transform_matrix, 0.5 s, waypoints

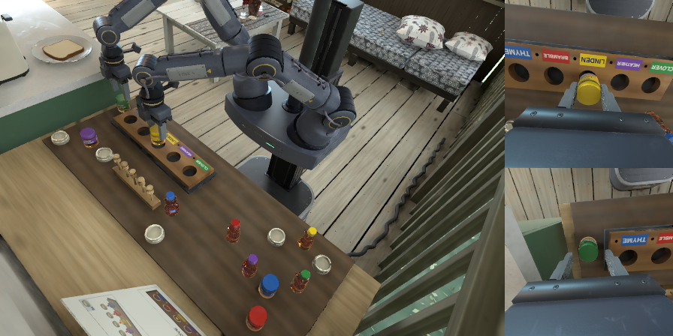R 459 -442 871, 0 0 -100, -1 100 0, 62. L 494 -184 877, -1 1 -100, -1 100 1, 43. Base. Camera 888 457 1577, -55 -35 -75, -66 74 13
right matrix: -1.000 -0.010 0.000 0.459 -0.010 1.000 0.000 -0.442 0.000 0.000 -1.000 0.871; gripper: 0.062
left matrix: -1.000 -0.009 -0.006 0.494 -0.009 1.000 0.006 -0.184 0.005 0.006 -1.000 0.877; gripper: 0.043
base: 0.000 0.000 0.000

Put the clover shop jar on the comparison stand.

right matrix: -1.000 0.000 -0.001 0.459 0.000 1.000 0.000 -0.441 0.001 0.000 -1.000 0.870
left matrix: -1.000 0.000 -0.001 0.492 0.000 1.000 0.000 -0.186 0.001 0.000 -1.000 0.869; gripper: 0.034
